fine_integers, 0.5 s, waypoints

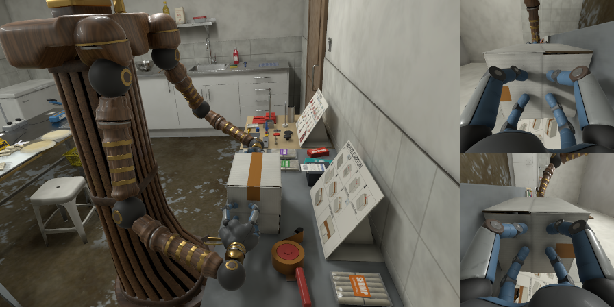R 482 -245 878, -1 100 -1, 71 1 71, 62, tips 0 -41 179, 39 0 178, 0 40 179, -40 0 179. L 484 69 877, 2 -100 0, -71 -1 -71, 60, tips 0 40 179, 39 0 178, -1 -40 178, -40 1 178. Base. Camera 629 -1102 1544, -18 88 -43, 98 17 -7
48186,-24455,87752,-7227,-17655,-17500,6175,0,-4132,17885,3926,-32,17793,-12,4002,17877,-3978,-31,17871,48415,6894,87719,7489,-17582,17686,6008,0,3961,17898,3940,-6,17837,-114,-4007,17833,-3974,69,17832,0,0,0

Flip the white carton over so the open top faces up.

48697,-23569,92991,-9500,-15442,-15454,5966,0,-3923,17884,4032,29,17956,-33,3995,17844,-4033,-31,17837,48579,7016,93016,9558,-15505,15450,6020,0,3981,17847,4020,-6,17853,42,-4009,17918,-4015,34,17853,15,0,1
